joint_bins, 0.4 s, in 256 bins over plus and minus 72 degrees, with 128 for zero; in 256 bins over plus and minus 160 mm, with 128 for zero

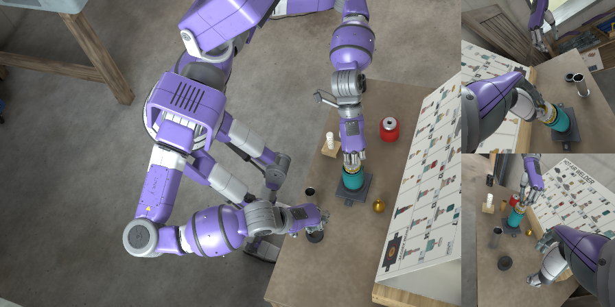R joints 4 68 19 127 82 -62 -19, 381 -292 183, 1 0 -100, 71 71 0, 58, tips 15 10 124, 24 84 126, 6 83 125, -10 40 66. L joints 107 32 -97 113 65 -45 20, 432 -52 169, 2 -2 -100, -36 93 -3, 5, tips 15 -36 124, 24 -57 125, 6 -55 124, -10 -41 66. Torso joints 431. Base. Camera 709 -817 1527, -38 42 -82, 91 35 -23

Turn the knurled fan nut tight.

128 128 128 128 128 128 128 155 128 128 128 128 128 128 128 128 128 128 128 128 125 119 136 100 194 112 22 20 128 128 128 128 128 128 128 127 129 128 128 128 128 128 128 128
